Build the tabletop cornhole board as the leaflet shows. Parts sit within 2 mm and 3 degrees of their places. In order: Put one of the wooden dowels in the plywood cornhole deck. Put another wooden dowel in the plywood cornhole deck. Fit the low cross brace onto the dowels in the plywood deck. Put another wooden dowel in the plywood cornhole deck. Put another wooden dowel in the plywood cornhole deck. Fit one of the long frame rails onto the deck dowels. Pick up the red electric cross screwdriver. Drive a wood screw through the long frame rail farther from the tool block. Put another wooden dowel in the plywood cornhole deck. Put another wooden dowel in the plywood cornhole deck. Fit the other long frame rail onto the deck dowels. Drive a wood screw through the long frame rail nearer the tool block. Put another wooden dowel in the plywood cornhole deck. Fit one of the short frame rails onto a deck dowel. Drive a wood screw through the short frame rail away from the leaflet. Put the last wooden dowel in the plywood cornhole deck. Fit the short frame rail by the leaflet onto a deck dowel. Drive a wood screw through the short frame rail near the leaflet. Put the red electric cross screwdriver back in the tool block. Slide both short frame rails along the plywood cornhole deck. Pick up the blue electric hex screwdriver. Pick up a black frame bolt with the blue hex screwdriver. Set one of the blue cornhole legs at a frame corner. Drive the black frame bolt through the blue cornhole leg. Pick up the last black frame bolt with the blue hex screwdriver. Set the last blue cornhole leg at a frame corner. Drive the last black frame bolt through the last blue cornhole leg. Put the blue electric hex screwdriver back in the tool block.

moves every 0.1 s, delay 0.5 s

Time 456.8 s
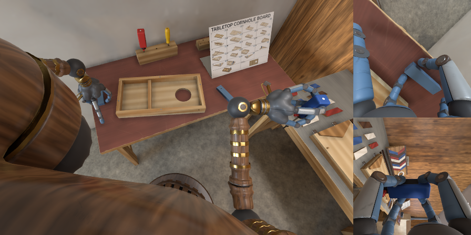C563 R629639330600502503503428431054t500463677i536498677m498536676r462502677e560675230 L389715384500600500404500472049t500534678i645500659m500466678r354500658e350573319

Rt497525488 Lt500496500m500504500
Rt497525487 Lt500496500m500504500
Rt497525487 Lt500501500m499500500
Rt497525487 Lt500500499i499500500m500502499r502500502
Rt497525488 Li499500501r503500503
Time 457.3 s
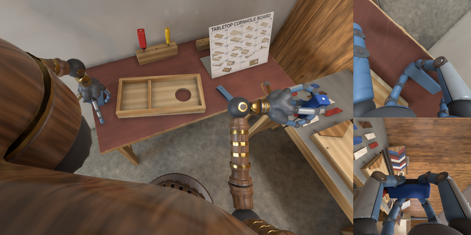C563 R629639330600502503503428431054t500463677i536498677m498536676r462502677e560675230 L389715384500600500404500472035t500527678i645500659m500473678r354500658e350573319

Rt497525488 Lt500497499i499500501m500503499
Rt497525488 Li501500499
Rt497525487
Rt497525487 L500497499t500498500
Rt497525487 L499488502497500499500i498500501r501500501
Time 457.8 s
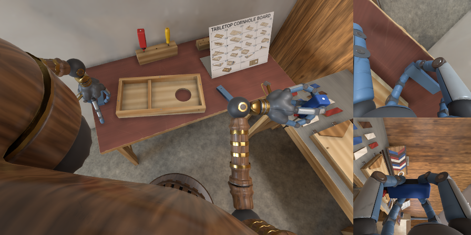C563 R629639330600502503503428431054t500463677i536498677m498536676r462502677e560675230 L389715384500600500404500472033t500526678i642500661m500474679r355500659e350573319

Rt497525488 L499478505494500498500i497500502
Rt497525488 L498472509493501498500e505485512
Rt497525488 L496470512492500498500e507487515
Rt497525487 L495472515491500498500e508494516
Rt497525487e504501502 L494475518492500497500e510498518
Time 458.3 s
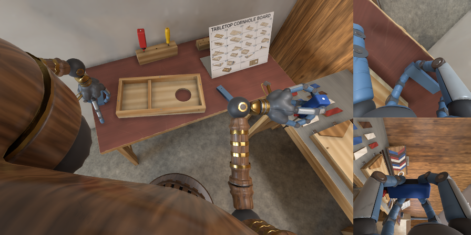C563 R629639330600502503503428431054t500463677i536498677m498536676r462502677e560675230 L389713385501600498404500471032t500525679i642500661m500474679r357500661e350572319

Rt497525488 L494477521492500497500
Rt497525488 L493479523492500498500
Rt497525488 L493484524492500498500
Rt497525487 L492485527492500498500
Rt497525487 L492489528492500498500
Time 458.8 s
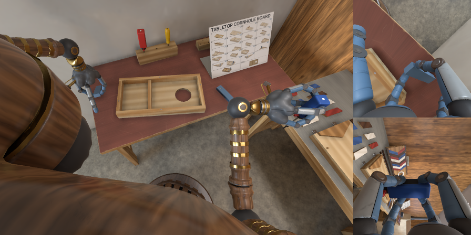C563 R628639330600502503503428431054t500463677i536498677m498536676r462502677e560675230 L386698392505598483404500472032t500525679i640500663m500474679r358500661e353565326

Rt497525488 L492493528492500498500
Rt497525488 L493496525493500499500
Rt497525488 L494498520495500499500e530517530
Rt497525488 L497499510
Rt497525487 L499498502
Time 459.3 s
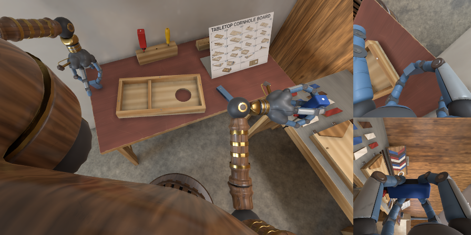C563 R629639330600502503503428431054t500463677i536498677m498536676r462502677e560675230 L382690406510594468404501472032t500525679i640500663m500474679r358500661e363571339

Rt497525487 L499499498500501501500
Rt497525488 L500499498
Rt497525488 L501499499
Rt497525488
Rt497525488 L501495499501500500500
